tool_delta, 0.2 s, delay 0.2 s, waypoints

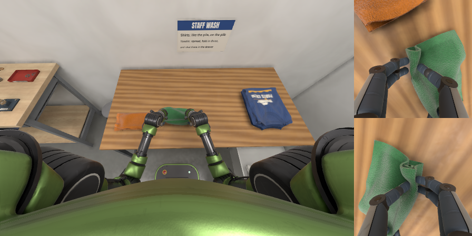R 91 801 387, 0 99 17, 47 15 -87, 10, tips 0 -14 144, 12 13 145, -12 14 145. L -100 801 386, -1 99 17, 47 -15 87, 16, tips 0 17 145, 12 -16 146, -12 -16 146. Base. Head 0 63. Camera 1663, 0 89 45, 100 0 0

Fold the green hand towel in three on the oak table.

R501507499500500501526t500486501i500513501m500513501 L501493499499499498518t500510501i500490500m500490500 B500500500 E498501
